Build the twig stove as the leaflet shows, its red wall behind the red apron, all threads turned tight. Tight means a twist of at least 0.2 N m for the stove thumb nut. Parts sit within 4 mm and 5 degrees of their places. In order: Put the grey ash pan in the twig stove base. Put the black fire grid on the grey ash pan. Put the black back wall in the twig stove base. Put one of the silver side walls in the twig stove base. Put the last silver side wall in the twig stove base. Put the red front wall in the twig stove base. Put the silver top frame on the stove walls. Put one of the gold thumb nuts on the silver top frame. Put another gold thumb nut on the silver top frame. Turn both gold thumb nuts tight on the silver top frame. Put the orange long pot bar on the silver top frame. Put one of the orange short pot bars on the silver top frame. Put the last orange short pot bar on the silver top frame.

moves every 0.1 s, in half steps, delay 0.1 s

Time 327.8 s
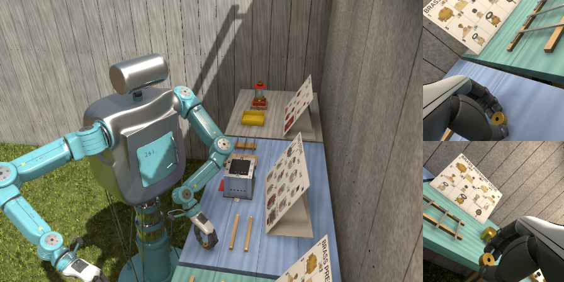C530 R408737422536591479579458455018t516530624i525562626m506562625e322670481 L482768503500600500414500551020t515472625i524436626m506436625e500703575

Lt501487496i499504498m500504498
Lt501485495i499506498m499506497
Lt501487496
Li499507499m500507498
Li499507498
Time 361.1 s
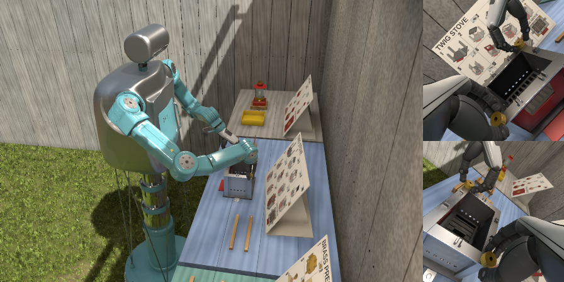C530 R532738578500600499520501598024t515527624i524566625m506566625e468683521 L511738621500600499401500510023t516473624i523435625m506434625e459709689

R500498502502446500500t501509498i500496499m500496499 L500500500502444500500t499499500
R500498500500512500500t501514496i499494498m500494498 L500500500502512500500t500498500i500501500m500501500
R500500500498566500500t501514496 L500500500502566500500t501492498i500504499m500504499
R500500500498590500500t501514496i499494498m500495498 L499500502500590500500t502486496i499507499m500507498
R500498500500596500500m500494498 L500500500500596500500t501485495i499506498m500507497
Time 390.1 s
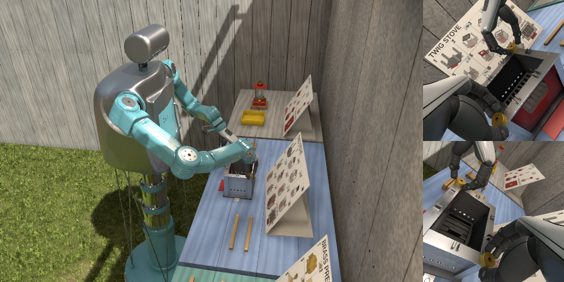C530 R532738577500600499534501594025t515527624i524567625m506567625e469677514 L511738621499600499403500524024t515473624i523434625m506434624e459708692

R499500502502416501500t501501500i499499500m500499500 L500500500502416500500i501500500m500500501
R500498502500448500500t501507498i499496499m500497499 L498500500502448500500t501491498i500503499m500502499
R502498500500512500500t501511497i499494498m500495498 L498502500502512500500t501486496i499504499m500504498
R500500498498564500500t501515496i499492498m500494498 L500502502502564500500t501486496i499505499m500505498e518472570
R500500500498584500500 L500500502502584500500t501487496i499505499m500505498
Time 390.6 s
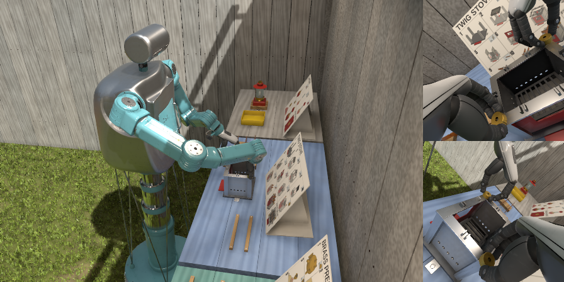C530 R532738578500600499518501598019t514531624i524564625m506564624e471677518 L511738621500600500400500508018t516469623i524436625m506436624e457711687

R500502500500586500500t503513496i499492498m500494498e466510448 L502500500502586500500
R498502500502586500500e464526469 L502500500500586500500t499488497i499506499m500506499
R498500500500586500500i499492498 L502500500498588500500
R499500502500590500500 L502500500499592502500t499487496
R500502502500600498500 L500502500500600502500
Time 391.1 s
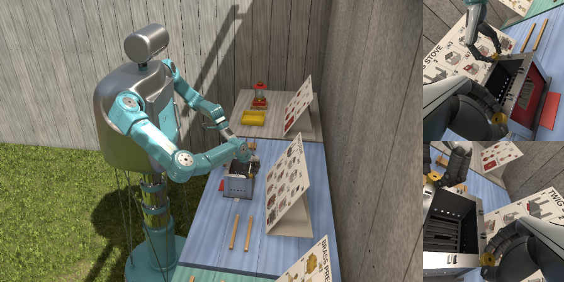C530 R532738578499600499584501555018t513531623i524563625m506564624e463683511 L511738621500600501437500578018t516469624i523437625m506437625e467696706

R502500501500608498500t506513497 L500502500500608502500
R502500500500610498500 L500500500499610502500
R501500498498602499500t505509498i499496499m500496499 L504498501498600500500t498491498i500503499m500504498
R501500498498574500500t501503499i500499499m500499499 L504498499498572500500t497498500i500500499m500501500
R500500502500480500500t500500499i500501500m500501500 L500500500500480500500t496502500i500499500m500499500
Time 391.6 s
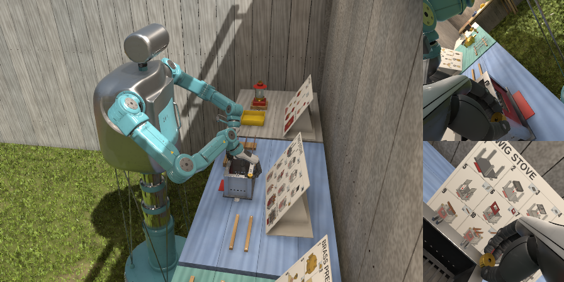C530 R532738578500600501595500470018t511530624i525563625m506563624e462693527 L511738621500600500520500598017t521468624i523437625m506436625e480686704

Rt501499500i500501500m500503500 Lt496502500i500497501
R498500500t502499500i500502500m500503500 L500500500500482500500t498502500i500497501m500499500
Li500498500m500499499
Lt500501500
Rm500499500
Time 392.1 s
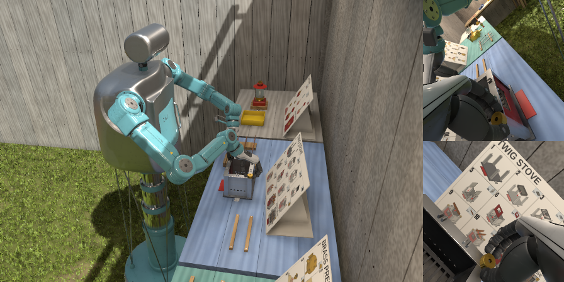C530 R532738578500600501599500490023t512528624i525565625m506567624e461692522 L511738621500600501500499600023t518472624i523434625m506434625e478686706

Rm500499500
Lt499501500i500499500
Rt501500500i500502500 L502500500t498502500m501499500
R500500498500492500500m500501500 L501498498500494500500
R500500498500464500500e501482467 L501498498500468500500
R500500498502432500500 L500500500500440500500
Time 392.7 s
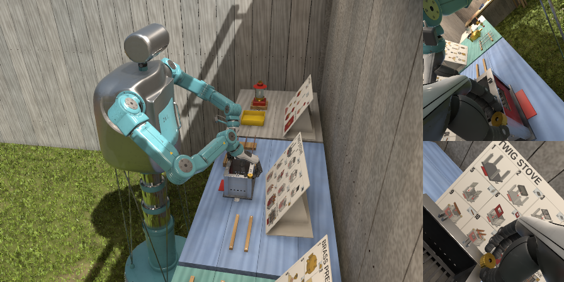C530 R532738578500600501600500496024t513528624i525567625m506566624e461691520 L511738621500600501496499600026t516474624i523433625m507432625e477687707

R500500498502410500500t501499500 L498500500500420498500e457532508
R500500498500400500500m500501501 L500500500500412498500
R501500498500404500500t501499501 L500500500500416498500
R501500498502412500500i499501501 L502500500500422498500t499500500
R501500498502418500500e529466510 L502500500502424500500
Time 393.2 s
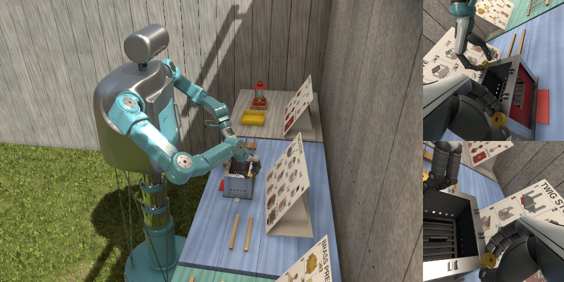C530 R532738578500600500571501570026t514527624i524567625m506568625e465680510 L511738621500600501431500572026t516474624i523432625m507432625e466698704

R502500500502418500500 L500500500502426500500
R502500500502418500500t501503500i500498500m500498500 L500500498501428498500
R500500502502418500500m500499500 L498500499501428498500
R500500502500422500500t501507498i500496499m500497499 L498500500502430500500
R500498502500448500500t501512496i499494498m500495498 L500500500500454500500
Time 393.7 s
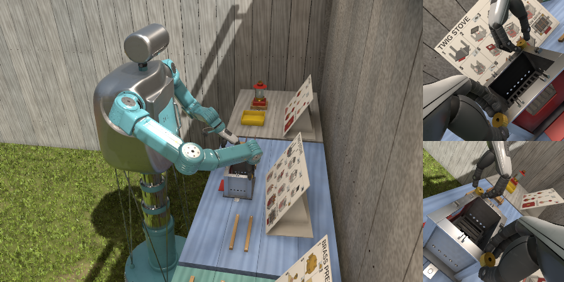C530 R532738578500600501504499600023t515529625i524566626m506567625e474676524 L511738621500600500401500512027t515474624i523432625m507432625e459710688

R500498502t501516496i499492498m500493498 L500502500
R500498502500496498500
Rt501514496
hold
R500500502500504500500
